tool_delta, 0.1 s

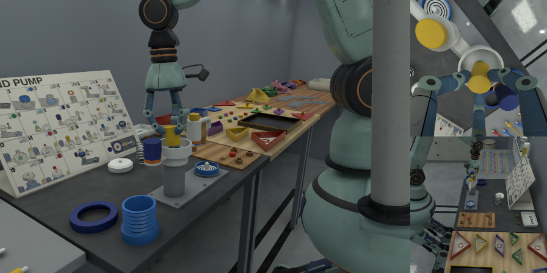R -74 198 660, 10 99 -6, -24 -4 -97, 27, tips 0 -21 146, 20 11 146, -18 11 146. Base. Camera 376, 1 31 95, 100 -4 0

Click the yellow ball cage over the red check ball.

R504502500506491500486t500513495i484490492m516490492
